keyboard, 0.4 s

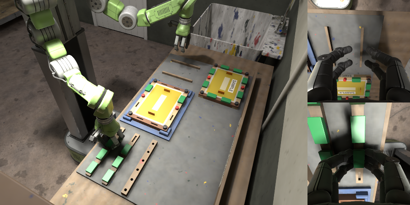R -175 778 517, 0 100 0, -89 0 45, 24, tips 18 -19 146, 18 21 146, -18 20 147, -18 -20 147. L 160 683 1076, 0 100 0, 45 0 89, 30, tips 18 23 146, 18 -23 146, -18 -23 147, -18 23 147. Base. Camera 813, 0 72 69, 100 0 0

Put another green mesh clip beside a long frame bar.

R> x19 thumb 0 19 -9 index 0 -27 -13 middle 0 -28 -14 ring 0 29 -14
